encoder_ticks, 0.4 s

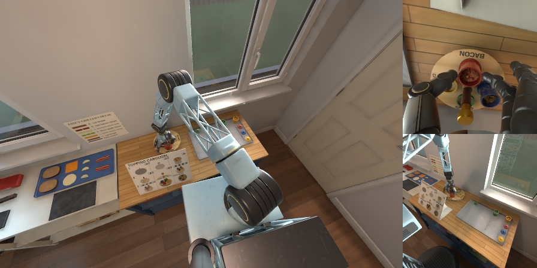R joints -20 71 11 88 -28 24 -51, 671 328 111, 0 -1 -100, -20 98 -1, 54, tips 0 -40 176, 30 94 176, 0 38 178, -30 106 172. Torso joints 829. Base. Camera 10 187 1168, 54 -13 -83, -24 -97 0
1819,2851,2177,3055,1725,2322,1467,54,0,-40,176,30,94,176,0,38,178,-30,106,172,829,0,0,2048

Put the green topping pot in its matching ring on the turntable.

1873,2803,2156,3143,1729,2275,1479,66,0,-46,176,30,120,161,0,43,178,-30,119,162,828,0,0,2048
